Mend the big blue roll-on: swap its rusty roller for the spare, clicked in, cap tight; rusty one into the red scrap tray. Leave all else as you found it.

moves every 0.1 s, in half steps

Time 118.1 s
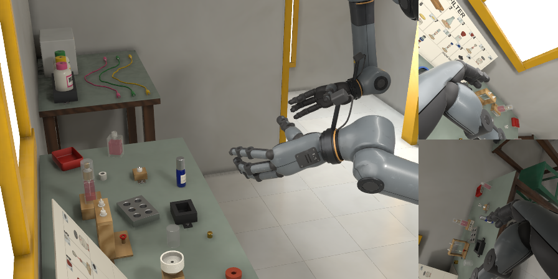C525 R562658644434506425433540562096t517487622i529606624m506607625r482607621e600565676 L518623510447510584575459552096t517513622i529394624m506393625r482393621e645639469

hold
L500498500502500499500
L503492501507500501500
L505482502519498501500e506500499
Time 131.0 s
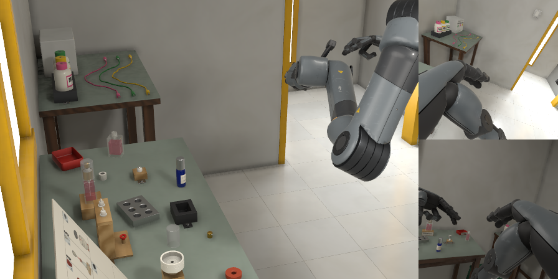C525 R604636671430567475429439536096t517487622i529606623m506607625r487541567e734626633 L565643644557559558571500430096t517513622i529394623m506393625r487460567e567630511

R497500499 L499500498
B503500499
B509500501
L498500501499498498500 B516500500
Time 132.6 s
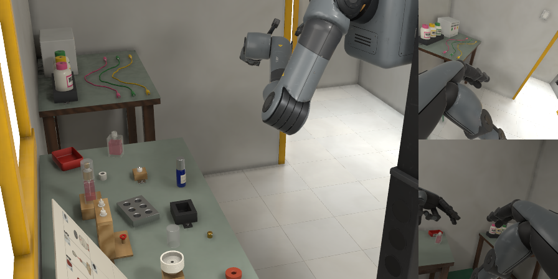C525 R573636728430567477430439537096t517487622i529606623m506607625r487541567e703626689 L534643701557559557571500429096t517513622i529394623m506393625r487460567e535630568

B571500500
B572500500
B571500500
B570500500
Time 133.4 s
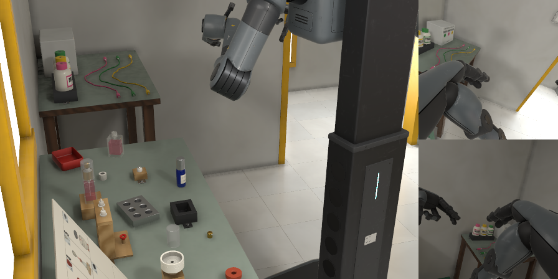C525 R543636782429567477430439537096t517487622i529606623m506607625r487541567e672626742 L504643755558559557570500429096t517513622i529394623m506393625r487460567e504630621

B556500500
B551500500
B546500500
B541500500
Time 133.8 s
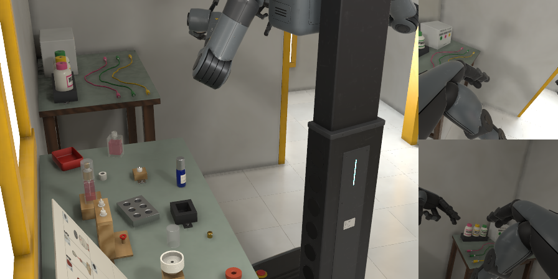C525 R533637800430567477430439538096t517487622i529606623m506607625r487541567e661626762 L494643773558559557570499429096t517513622i529394623m506393625r487460567e493630641

B536500500
B529500500
B523500500
B516500500
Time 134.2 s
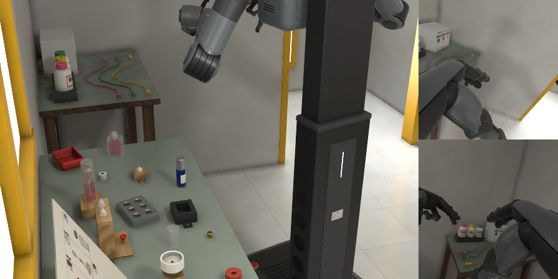C525 R525637814430567477430439538096t517487622i529606623m506607625r487541567e655626774 L486643787558559557570499429096t517513622i529394623m506393625r487460567e486630653

B509500500
hold
B500500504
B500500511
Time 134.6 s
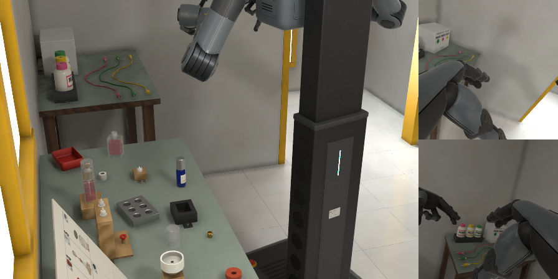C525 R524636816429567477430439537096t517487622i529606623m506607625r487541567e653626776 L485643789558559557570500429096t517513622i529394623m506393625r487460567e485630655

B500500519
B500500526
B500500532
L499500498 B500500538
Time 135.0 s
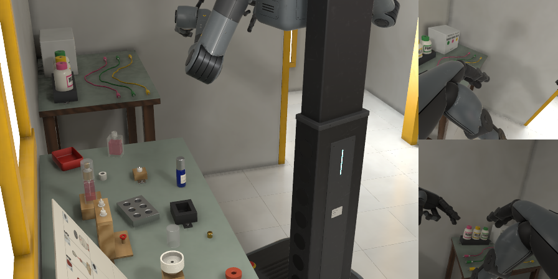C525 R516636812431567472427439532096t517487622i529606623m506607625r487541567e648626782 L479643782553559561575500434096t517513622i529394623m506393625r487460567e489630649

R499500498 B500500544
B500500548
R499500498 B500500554
L497500499 B500500559
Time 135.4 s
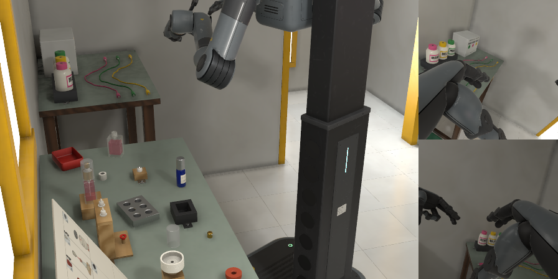C525 R500636802436567462424439521096t517487622i529606623m506607625r487541567e635626792 L468643767544559568584500446096t517513622i529394623m506393625r487460567e498630637

B500500563
B500500568
R499498498 B500500573
B500500576
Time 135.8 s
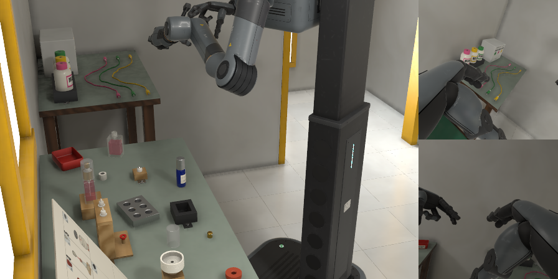C525 R482636785445567450421439505096t517487622i529606623m506607625r487541567e616626803 L457643745529559576593500464096t517513622i529394623m506393625r487460567e512630623

B500500578
B500500580
B500500582
L502500499 B500500584
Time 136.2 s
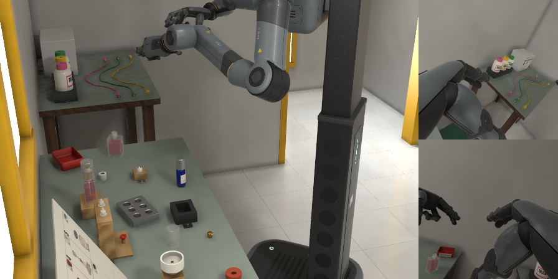C525 R464636761459567438422439486096t517487622i529606623m506607625r487541567e590626810 L450643716510559580599500488096t517513622i529394623m506393625r487460567e533630611

B500500585
B500500585
B500500585
B500500584
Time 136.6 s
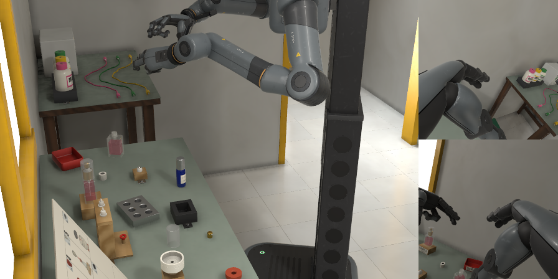C525 R453636731476567430428439466096t517487622i529606623m506607625r487541567e562626811 L451643684489559580599500514096t517513622i529394623m506393625r487460567e558630604

B500500581
B500500579
B500500578
B500500575
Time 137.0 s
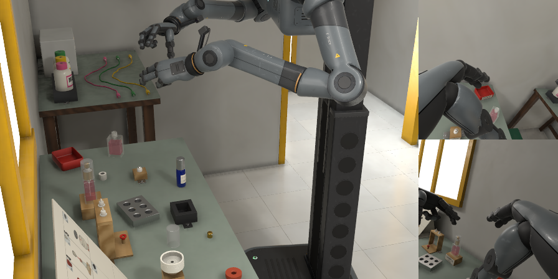C525 R450636705492567426437439452096t517487622i529606623m506607625r487541567e536626806 L458643659472559576594500535096t517513622i529394623m506393625r487460567e583630604

B500500570
B500500567
B500500563
B500500557
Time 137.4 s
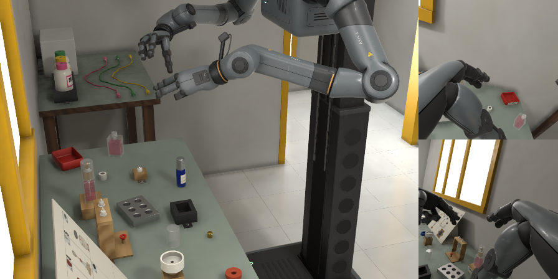C525 R453636676509567426450439438096t517487622i529606623m506607625r487541567e516626796 L472643633455559567583500556096t517513622i529394623m506393625r487460567e603630608

B500500551
B500500546
R499500503 L499498503 B500500540
B500500533
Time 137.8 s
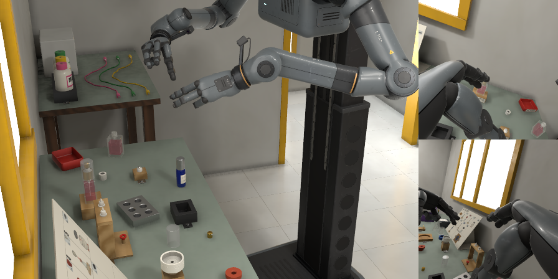C525 R458636659520567428459439432096t517487622i529606623m506607625r487541567e503626787 L483643619446559560574500567096t517513622i529394623m506393625r487460567e616630613

L498500501 B500500527
B500500521
B500500515
R499500503 L499500503 B500500508
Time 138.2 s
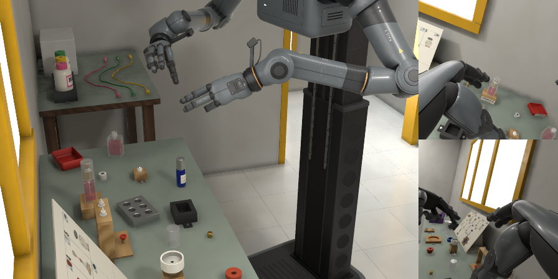C525 R461636652525567430464439429096t517487622i529606623m506607625r487541567e497626782 L488643613442559556570500572096t517513622i529394623m506393625r487460567e622630616

hold
hold
hold
hold
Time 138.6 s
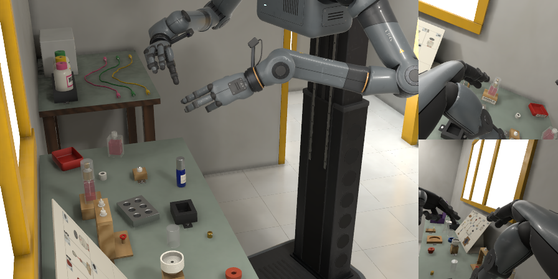C525 R461636652525567430464439429096t517487622i529606623m506607625r487541567e497626782 L489643613442559556569500572096t517513622i529394623m506393625r487460567e622630617

hold
R500502500 L500502500
R500510500e500510500 L500510500e500510500
R500522500e500522500 L500522500e500522500
R500532500e500534500 L500532500e500534500
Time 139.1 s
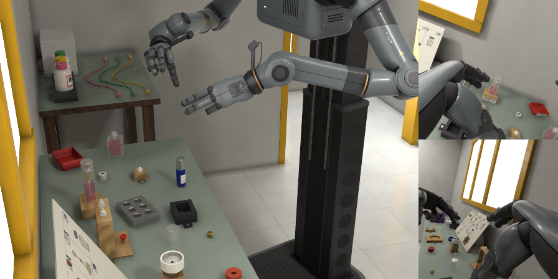C525 R461639652525567430464439429096t517487622i529606623m506607625r487541567e497628782 L489645613442559556569500572096t517513622i529394623m506393625r487460567e622633617

R500542500e500540500 L500542500e500540500
R500550500e502544499 L500552500e501544502
R500550500e502544499 L500550500e501542502
R502544499e500542500 L502542499e501542502
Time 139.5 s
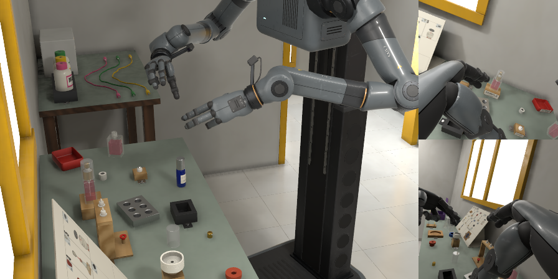C525 R461648652525567430464439429096t517487622i529606623m506607625r487541567e498637782 L489655613442559556569500572096t517513622i529394623m506393625r487460567e622642617

R502542499e500542500 L502542499e501542502
R500538500e500540500 L500540500e500542500
R500538500e500540500 L500538500e500540500
R500540500e500540500 L500540500e500540500
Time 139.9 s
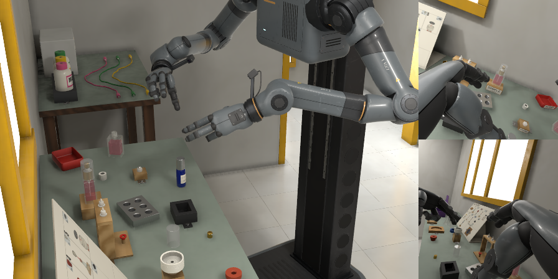C525 R461658652525567430464439429096t517487622i529606623m506607625r487541567e498647782 L489665613442559556569500572096t517513622i529394623m506393625r487460567e622651617

R500542500e500540500 L500542500e500540500
R500542500e500540500 L500540500e500540500
R500540500e500540500 L500540500e500540500
R500536500e500538500 L500536500e500538500
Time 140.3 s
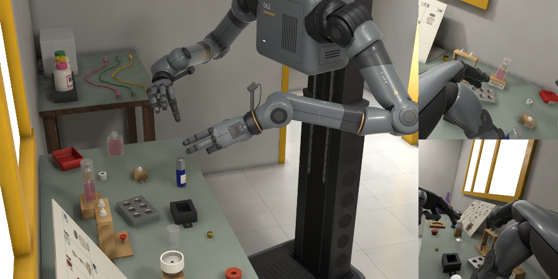C525 R461668651525567430464439429096t517487622i529606623m506607625r487541567e498655782 L489674613442559556569500572096t517513622i529394623m506393625r487460567e622660617

R500534500e498538501 L500536500e499538498
R500538500e500540500 L500538500e499540498
R501540502e500540500 L500540500e499540498
R501538502e501540502 L500536500e499540498
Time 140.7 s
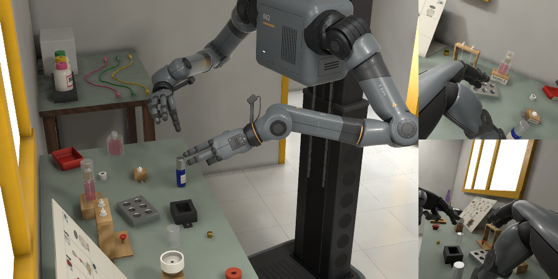C525 R461676652525567430464439429096t517487622i529606623m506607625r487541567e498664782 L489683613442559556569500572096t517513622i529394623m506393625r487460567e622669617

R500530500e498538501 L500530500e498540496
R500518500e497528499 L500518500e498528496
hold
hold
